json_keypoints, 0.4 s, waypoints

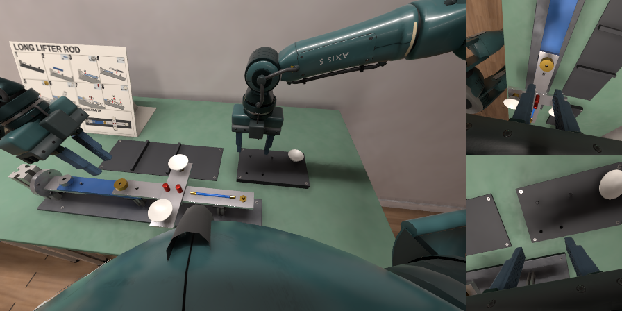R 419 -122 127, 0 1 -100, -28 -96 0, 63. L 376 220 193, -11 -36 -93, 96 -28 0, 28. Base. Head -10 50. Camera 105 -13 486, 63 -11 -77, -17 -99 0
{"right": {"points": [419.0, -122.9, 246.8, 430.1, -82.5, 127.0, 407.1, -161.8, 126.6]}, "left": {"points": [388.8, 263.8, 303.7, 399.1, 213.3, 192.7, 353.3, 226.7, 192.6]}, "base": [0.0, 0.0, 0.000], "head": [-0.173, 0.873]}

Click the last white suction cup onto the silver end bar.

{"right": {"points": [429.6, -214.7, 212.6, 440.3, -175.6, 92.4, 417.8, -255.0, 92.9]}, "left": {"points": [391.0, 266.8, 308.6, 401.8, 220.5, 195.9, 356.0, 233.9, 196.0]}, "base": [-0.1, 0.0, 0.000]}
